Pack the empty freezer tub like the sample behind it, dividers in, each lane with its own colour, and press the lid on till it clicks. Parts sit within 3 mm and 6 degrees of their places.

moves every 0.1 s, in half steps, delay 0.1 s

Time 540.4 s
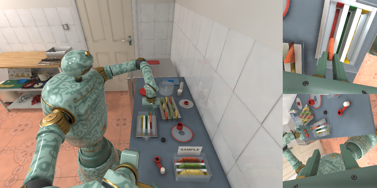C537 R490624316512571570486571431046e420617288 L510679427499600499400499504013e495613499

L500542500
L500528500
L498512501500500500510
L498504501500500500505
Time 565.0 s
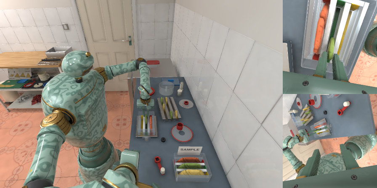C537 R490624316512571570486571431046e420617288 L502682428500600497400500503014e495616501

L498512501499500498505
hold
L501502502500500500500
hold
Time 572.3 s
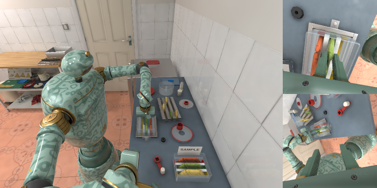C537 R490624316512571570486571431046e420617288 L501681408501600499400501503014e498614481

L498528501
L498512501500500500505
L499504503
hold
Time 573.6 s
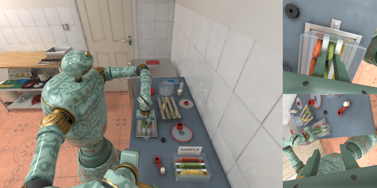C537 R490624316512571570486571431046e420617288 L501686408501600499400501503019e498618481

L501412504
L510392509497500499506
L541416532487498500500
L575460556475496501500
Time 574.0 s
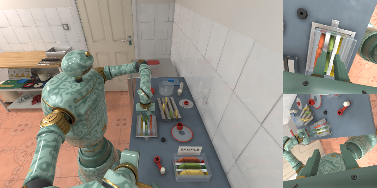C537 R490624316512571570486571431046e420617288 L502670409502600498400502503025e497609483

L600500572468494501500
L606522577466494499500
L606530577466494499500
L603530576466494499500
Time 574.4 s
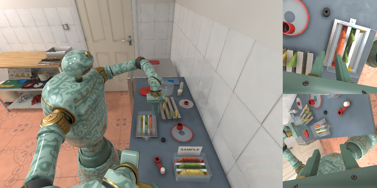C537 R490624316512571570486571431046e420617288 L524668424501597475400501499025e493617508

L598528573468494499500
L590526568471494497500
L569520550478494499500
L543512531487496498500
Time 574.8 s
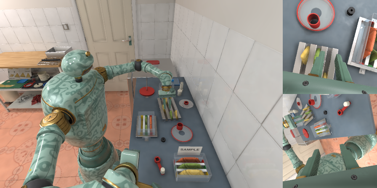C537 R490624316512571570486571431046e420617288 L542674438503590456400501495025e490624515

L520504514493498498500
hold
L498498501500500500500
L497500499
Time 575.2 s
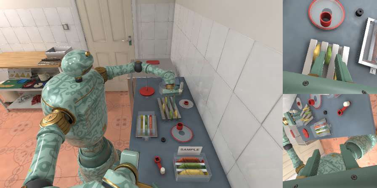C537 R490624316512571570486571431046e420617288 L548675442504587450400501493025e489627516

L497502499
L497514499
L497530497501500502500
L497546499
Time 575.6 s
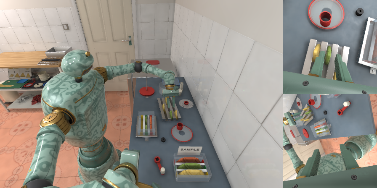C537 R490624316512571570486571431046e420617288 L548677442504587450400501493025e489628516

L499554498
L500548500
L498532501500500500486
L498514501
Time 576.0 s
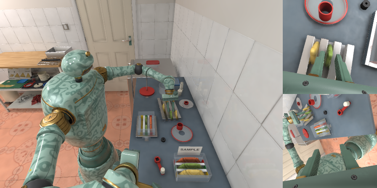C537 R490624316512571570486571431046e420617288 L547687442503587451400499493025e490633515

hold
hold
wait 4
L498502501
L498486501
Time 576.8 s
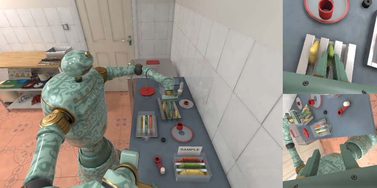C537 R490624316512571570486571431046e420617288 L547688442503587450400500493014e490633515

L498462501
L497422499
L492398496502500499500
L475404483515502499500
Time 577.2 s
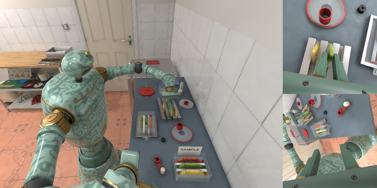C537 R490624316512571570486571431046e420617288 L547677442503587451400500493014e490629516

L453426468530504500500
L429460449546504503500
L414486437556504503500
L406500434560504502500
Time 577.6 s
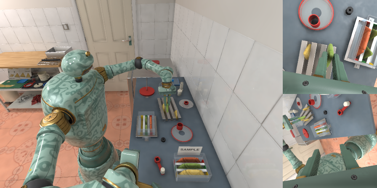C537 R490624316512571570486571431046e420617288 L534665432501598478400501496014e493613505

L406500434562506501500
L404498434562506501500
L406496434562506501500
L412494438558504503500
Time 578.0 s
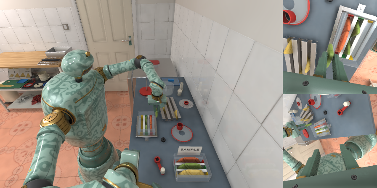C537 R490624316512571570486571431046e420617288 L514664418501597523400501501014e494600476

L421494445550504503500
L443494459537504502500
L463496475522502501500
L483498489509502501500
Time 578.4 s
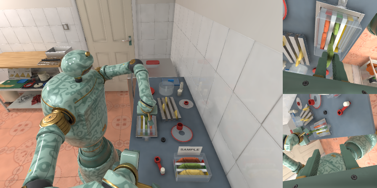C537 R490624316512571570486571431046e420617288 L502663409501588548400500503014e489597454

hold
L499500503500500500500
hold
hold
L500506511
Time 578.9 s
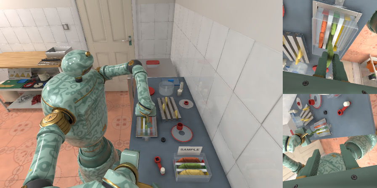C537 R490624316512571570486571431046e420617288 L501663409501586550400500503014e487596451

L499516522499500498500
L499526528
L501534527
L500542519
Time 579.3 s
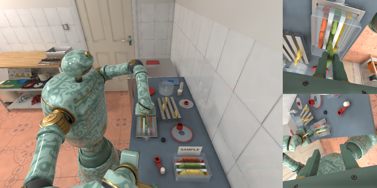C537 R490624316512571570486571431046e420617288 L501667413502587550400500503014e490599455

L499548509
L499550503
L500550500
L500544500
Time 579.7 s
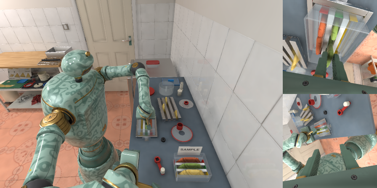C537 R490624316512571570486571431046e420617288 L501676415502587550400500503014e491604456

L500534500
L500520500
L498510501499500498510
L499504503500500500505
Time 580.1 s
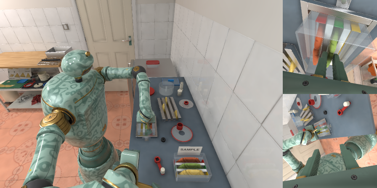C537 R490624316512571570486571431046e420617288 L501684414502587550400500503014e492609455

L499502503500500500500
hold
hold
hold
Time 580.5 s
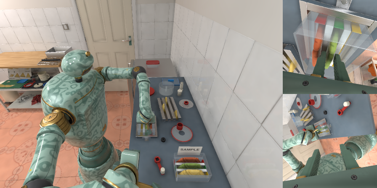C537 R490624316512571570486571431046e420617288 L501684415502587550400501503019e492609455

hold
L500480500
L498456501
L498424501
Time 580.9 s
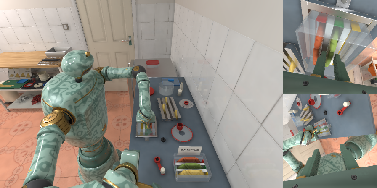C537 R490624316512571570486571431046e420617288 L501680415502587550400501503019e492606455

L502406506500500500506
L519412529492498501500e498448554
L539436556483496500500
L558478579477496500500
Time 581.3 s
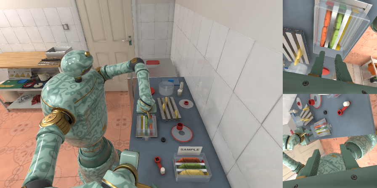C537 R489624316512571570486571431046e420617288 L504664418502589546400501502025e491597460

L566512589472496499500
L569528592470494500500
L569528592470494500500
L569528592470494500500
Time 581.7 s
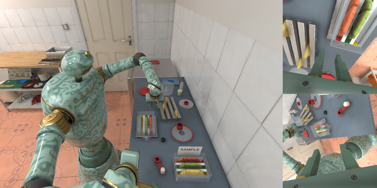C537 R490624316512571570486571431046e420617288 L518667437500596527400501498025e494599486

L568528590472494499500
L564526585474494499500
L555522576476496498500
L541514555482496498500
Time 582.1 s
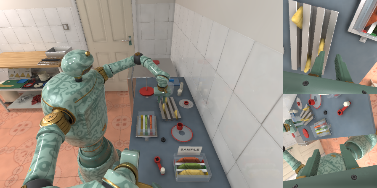C537 R490624316512571570486571431046e420617288 L532673455500600507400500494025e491607508

L525508534489498500500
L511504513496500499500
hold
hold
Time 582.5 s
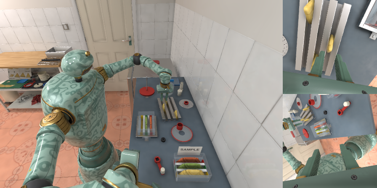C537 R490624316512571570486571431046e420617288 L537674461500600500400500493025e489611516

L498498501
L498500501
L498512501
L498528501
L498544501
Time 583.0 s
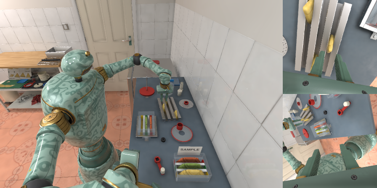C537 R490624316512571570486571431046e420617288 L537676462500600500400500493025e489611516

L498552501
L498544501
L500530500500500500486
L500514500
